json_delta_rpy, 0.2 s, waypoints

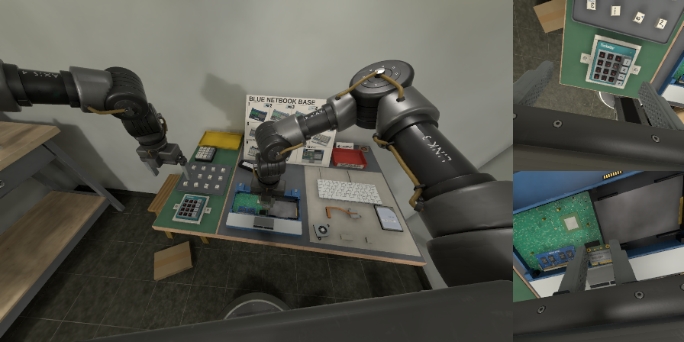R 460 -83 58, 0 0 -100, -29 -96 0, 29. L 545 239 165, 0 0 -100, -24 -97 0, 110. Base. Camera 128 -7 608, 67 -7 -74, -11 -99 0

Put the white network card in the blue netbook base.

{"right": {"position": {"x": -2.4, "y": 14.4, "z": -28.0}, "rotation": {"roll": 0.3, "pitch": 0.1, "yaw": 2.6}, "grip": 0.00}, "left": {"position": {"x": 0.1, "y": -0.7, "z": 1.6}, "rotation": {"roll": 0.1, "pitch": 0.0, "yaw": 0.0}}, "base": {"forward": 0.6, "left": 0.0, "turn_left": 0.0}}
